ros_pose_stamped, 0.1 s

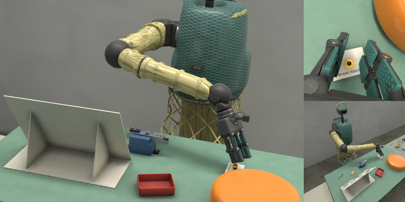R 798 316 74, 26 47 -84, 88 -48 0, 31. Camera 2304 463 902, -87 -28 -39, -33 94 4
pose: {position: {x: 0.7978, y: 0.3159, z: 0.0736}, orientation: {x: -0.824, y: -0.491, z: -0.243, w: 0.143}}
gripper: {position: 0.0308}

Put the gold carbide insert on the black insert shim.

pose: {position: {x: 0.7950, y: 0.3125, z: 0.0622}, orientation: {x: -0.824, y: -0.491, z: -0.243, w: 0.143}}
gripper: {position: 0.0303}
